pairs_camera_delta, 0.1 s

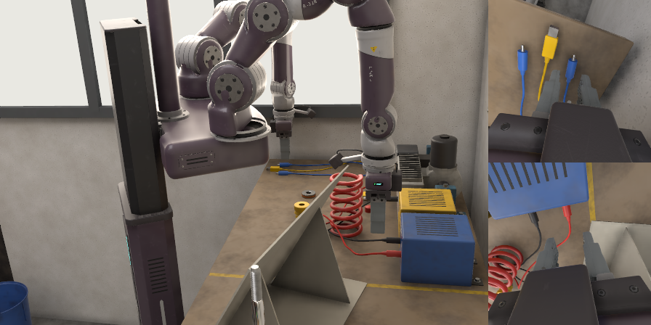R 281 126 1178, 7 94 35, -23 35 -91, 38. L 135 -28 1840, 6 94 34, 11 -35 93, 28. Base. Camera 1450, -7 -94 -35

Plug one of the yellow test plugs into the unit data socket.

R: position x=+0 y=+0 z=+0 rotation rx=+0.1 ry=+0.0 rz=+0.0 | L: position x=+0 y=+17 z=+7 rotation rx=+0.2 ry=+0.1 rz=-0.2 | base forward=+0 left=+0 turn_left=+0.0
